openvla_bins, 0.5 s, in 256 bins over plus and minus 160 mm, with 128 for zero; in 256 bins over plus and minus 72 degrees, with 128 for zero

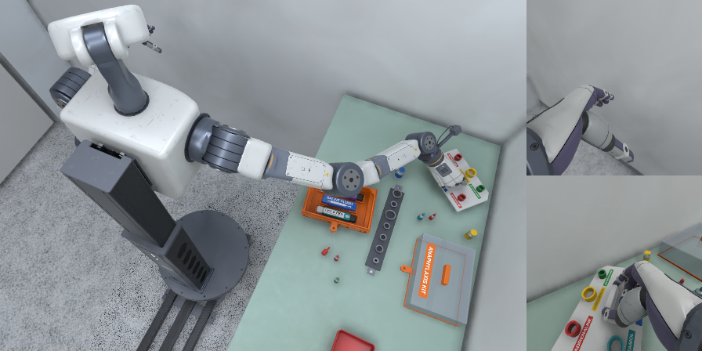R 663 1 1224, 64 12 76, 36 82 -44, 27, tips 15 17 124, 14 76 125, 7 43 68, -9 40 61, -21 40 55. L -397 -499 1321, 71 6 70, 36 83 -43, 96, tips 15 12 123, 21 -106 124, 4 -106 125, -13 -107 122, -28 -104 102. Base. Camera 1171, -2 -46 -89

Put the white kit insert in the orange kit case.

74 128 102 127 123 115 33 128 128 128 128 128 128 128 128 125 127 128 125 127 128 126 128 128 128 128 128 128 255 128 128 128 128 128 128 128 128 128 128 128 128 128 128 128 128 128 128
